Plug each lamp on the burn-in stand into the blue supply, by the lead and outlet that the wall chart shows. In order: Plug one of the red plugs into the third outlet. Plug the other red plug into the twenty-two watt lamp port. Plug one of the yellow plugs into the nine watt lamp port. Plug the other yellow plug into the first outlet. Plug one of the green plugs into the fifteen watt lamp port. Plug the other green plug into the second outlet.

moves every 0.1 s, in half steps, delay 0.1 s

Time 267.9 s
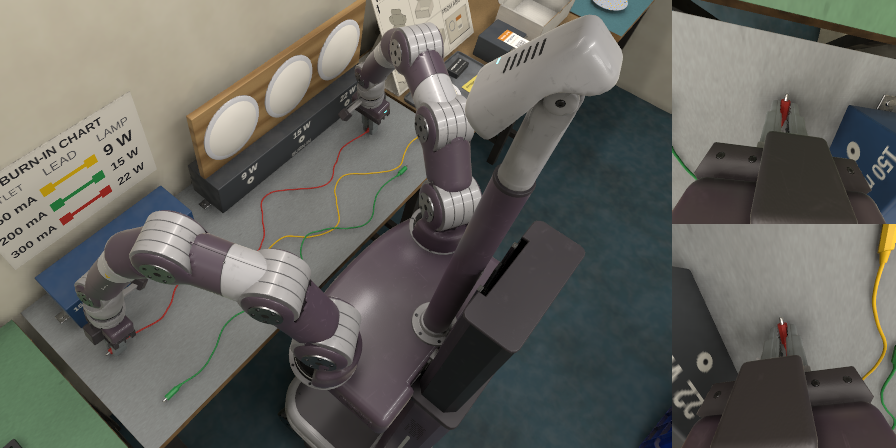C556 R540779513512598512576499435012e548668464 L398779350488598486424500566012e448668348

hold
hold
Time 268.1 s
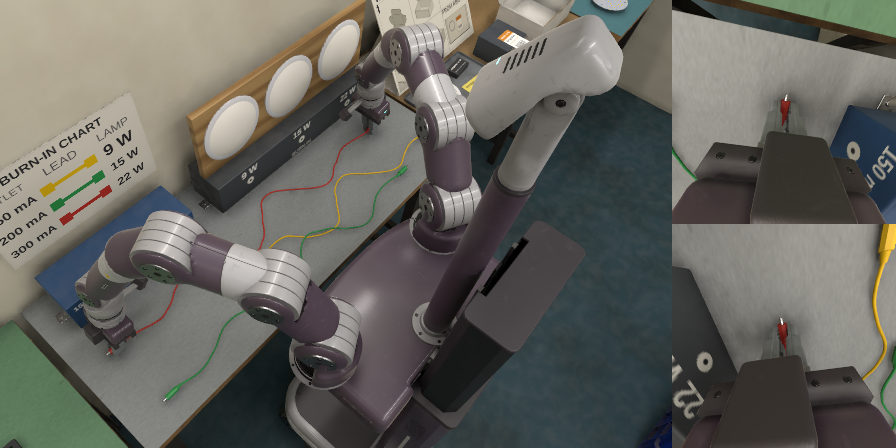C556 R540779513512598513576499435012e548668464 L398779350488598487425500566012e448668348

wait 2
R496492505500490500500 L508478513500506500500
R491482508500476500500 L515456526500514500500
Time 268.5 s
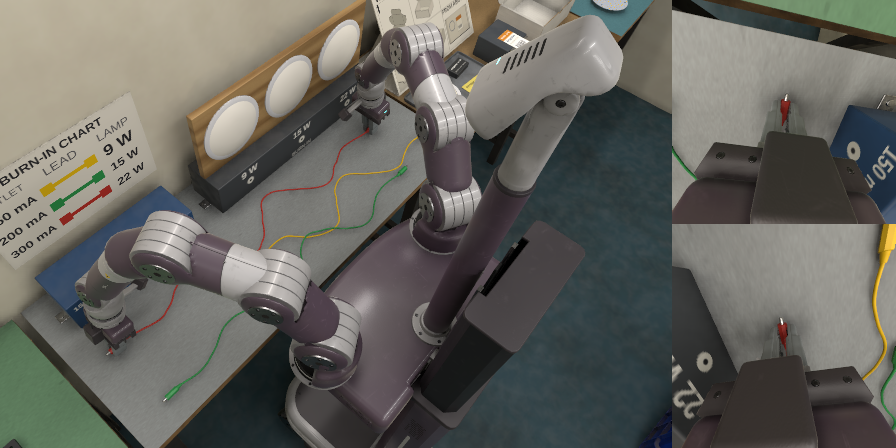C556 R540779513512598513576499435012e548668464 L398779350488598487425500566012e448668348

R490478510500460500500 L520450540500532500500
R491480508500448500500 L526460546500550500500
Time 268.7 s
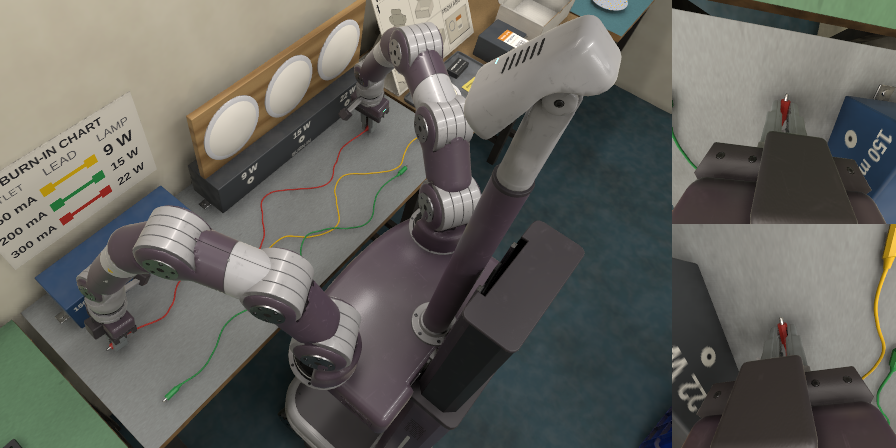C556 R539778515511598513581499441012e548668464 L399775353487598487428500569012e451665349

R491482508500444500500 L528474550500560500500
R491484508500442500500 L529484549501562498500
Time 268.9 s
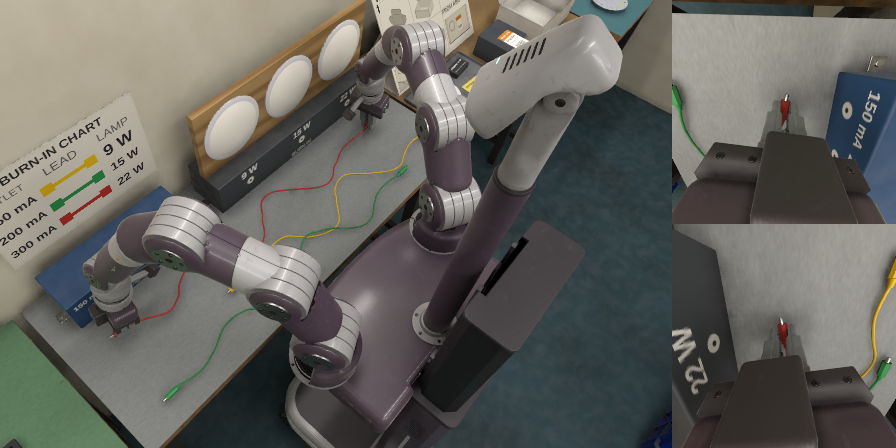C556 R538776515508599515590499457012e548666463 L402770357485598489440500580012e455662350

R491486508499442502500 L529492549501562498500
R491488508499442502500 L528496546501560498500
